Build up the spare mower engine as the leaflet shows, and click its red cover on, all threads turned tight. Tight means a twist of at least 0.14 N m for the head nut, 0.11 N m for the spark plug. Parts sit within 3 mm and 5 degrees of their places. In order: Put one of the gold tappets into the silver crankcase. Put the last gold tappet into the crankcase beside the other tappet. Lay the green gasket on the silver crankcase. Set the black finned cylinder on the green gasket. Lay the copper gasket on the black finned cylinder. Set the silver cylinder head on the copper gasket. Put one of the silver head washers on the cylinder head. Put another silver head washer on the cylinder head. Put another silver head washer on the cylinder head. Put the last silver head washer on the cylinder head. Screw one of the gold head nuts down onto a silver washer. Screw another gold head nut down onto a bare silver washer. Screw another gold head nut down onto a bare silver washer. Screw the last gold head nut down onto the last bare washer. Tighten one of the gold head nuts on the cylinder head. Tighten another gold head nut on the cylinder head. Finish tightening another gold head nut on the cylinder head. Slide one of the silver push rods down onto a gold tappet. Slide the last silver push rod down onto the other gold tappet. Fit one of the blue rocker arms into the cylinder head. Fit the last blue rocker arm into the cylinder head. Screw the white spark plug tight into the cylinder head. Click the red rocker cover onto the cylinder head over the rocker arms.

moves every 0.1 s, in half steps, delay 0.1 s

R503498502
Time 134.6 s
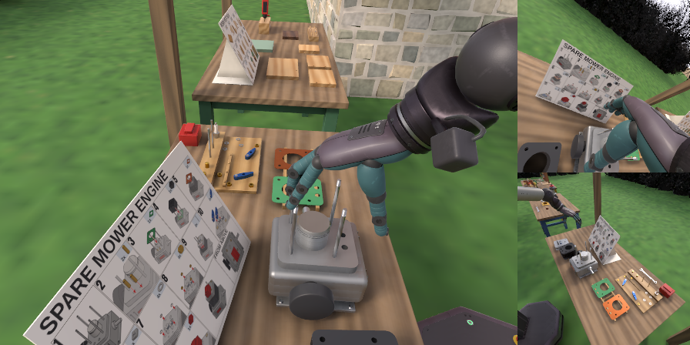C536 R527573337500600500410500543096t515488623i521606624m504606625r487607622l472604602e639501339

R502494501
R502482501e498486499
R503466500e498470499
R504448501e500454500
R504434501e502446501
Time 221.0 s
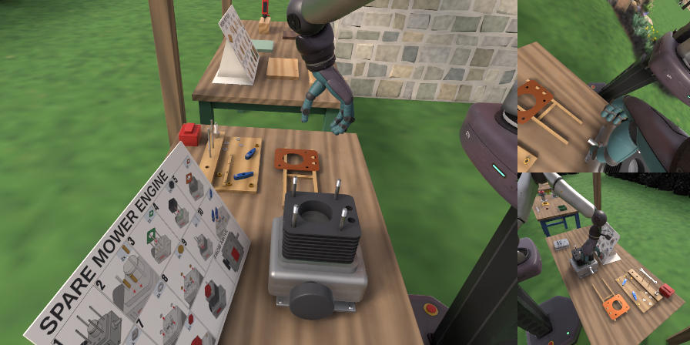C536 R537588429474597501597526502056t515511624i521582625m504583626r488583621l473585609e562488358

hold
hold
hold
hold
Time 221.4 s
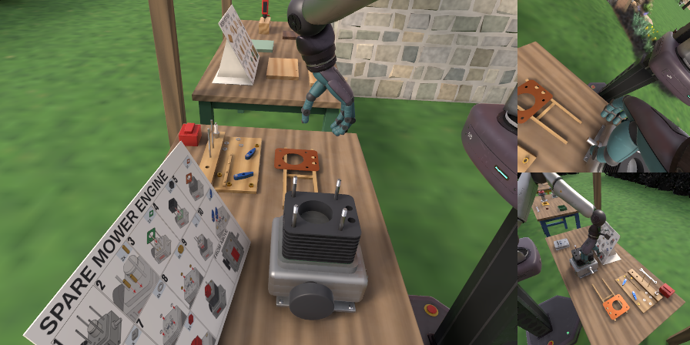C536 R537588429474597502597526502056t515511624i521582625m504583626r488583621l473585609e562488358

hold
hold
Rt500498501i499503501m500496499r500499500
Rt500491501i498510501m500479490r500486496l501495500
Rt500483500i496518500m501465471r501466481l503475495
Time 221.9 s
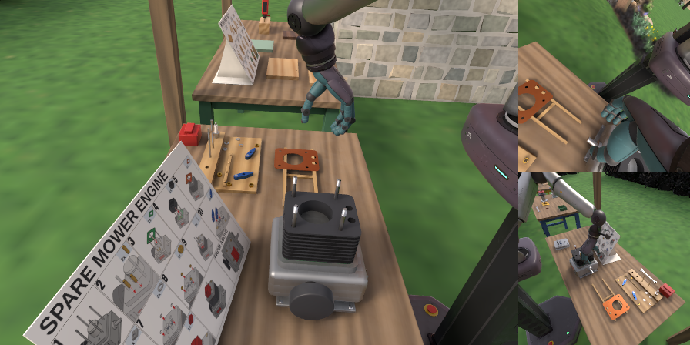C536 R537588429474597502597526502057t515510625i521584626m504580625r488582621l473585609e562488358

Rt500480498i495519498m502469460r502461461l507455474
Rt500485498m502482461r502473451l505461457
Rr501490465l503481458
Rm500499491l500497478
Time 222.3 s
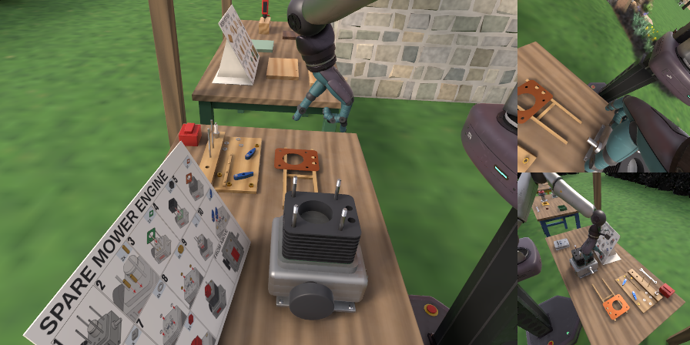C536 R537588429474597502597526502070t515489623i516605624m506544580r490540575l479538576e562488358

Rm500500497r500500495l500501491
R502500504t500504501i499496501l500501496
R505512521500500497500t500511501i499489501
R507530542499502494500t500513501i500489501
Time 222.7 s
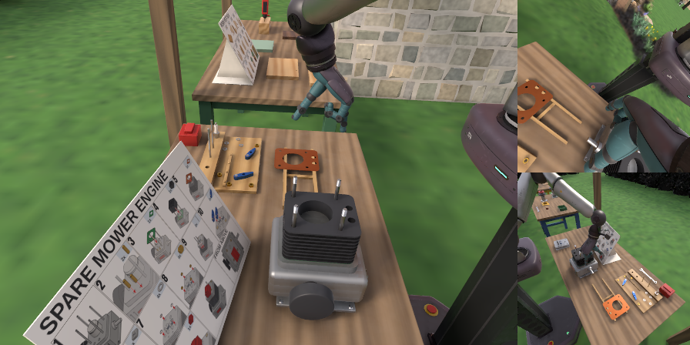C536 R537588429474597502597526502067t515490624i515603625m506544575r490540566l478539560e562488358

R510552566499502492500t500512499i500487496
R513572582497504490500t500510493i500488489
R513584592498504489500t500510489i500493492
R515590596498504489500t500504494i500496493
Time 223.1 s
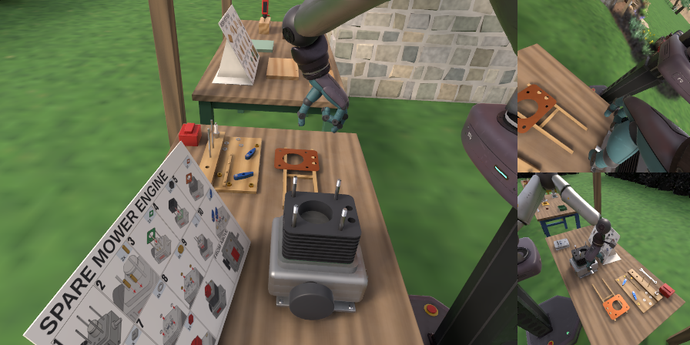C536 R538596439479598501598521500042t515507621i515584618m506544575r490540566l478539560e555494364

R515592596498504489500t500503494i500498496
R517594598496504488500t500506499i501494499m500500499
R515596596496504488500t500502496i500500498
R515596596496504488500i500501499
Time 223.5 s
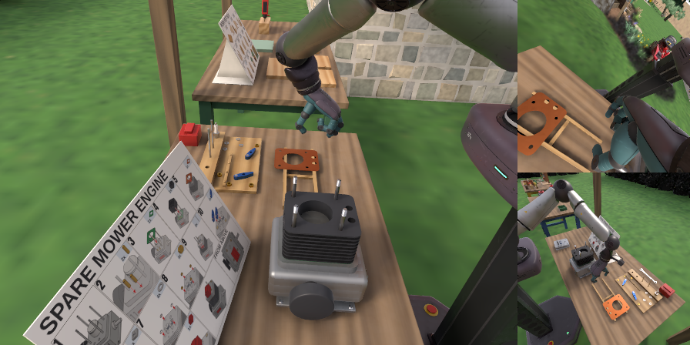C536 R541611454486599500599514498033t515513614i515580614m506544574r490540566l478539560e545507379

R515596596498504489500
R517594595498504489500
R517596595497504490500
R515596594497504490500
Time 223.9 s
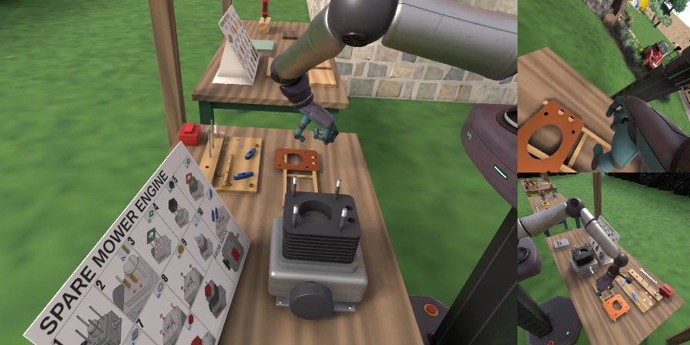C536 R543627470493600498600507495035t515512612i515582613m506544574r490540566l478539560e540523396

R514592588497504490500
R514586578499502492500
R510572556499502494500
R507558535e516564543
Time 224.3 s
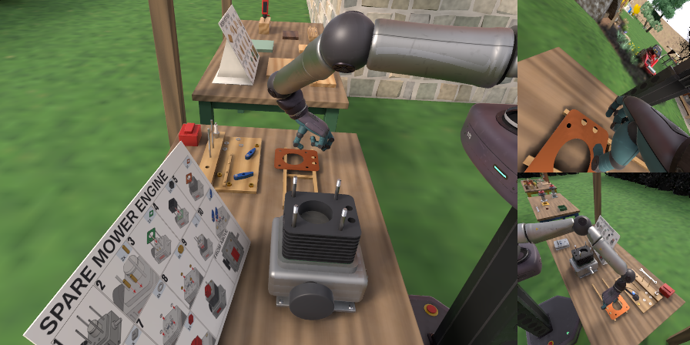C536 R545642484499600497600501493035t515512612i515582613m506544574r490540566l478539560e541540412

R504536515
R504520505500500500500
hold
hold
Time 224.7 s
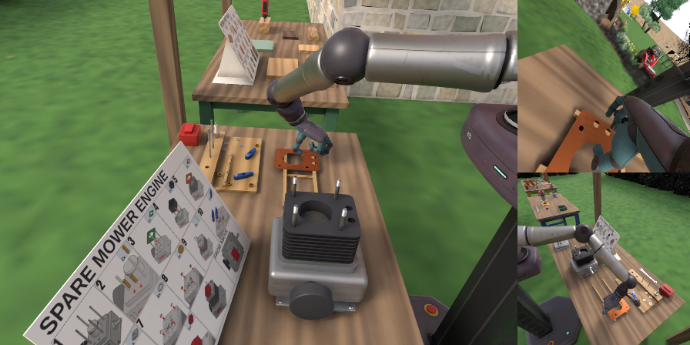C536 R546648487500600496600500493035t515512612i515582613m506544574r490540566l478539560e543548418

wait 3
R501496498
R501496496
hold
hold
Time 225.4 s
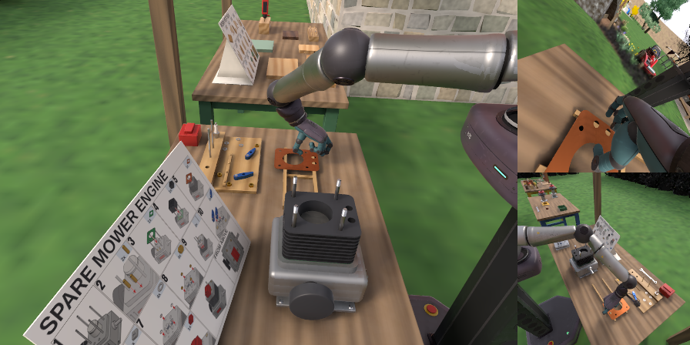C536 R546648487500600496600500493035t515512612i515582613m506544574r490540566l478539560e543548418

hold
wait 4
R502514501
R502528501
R502534501
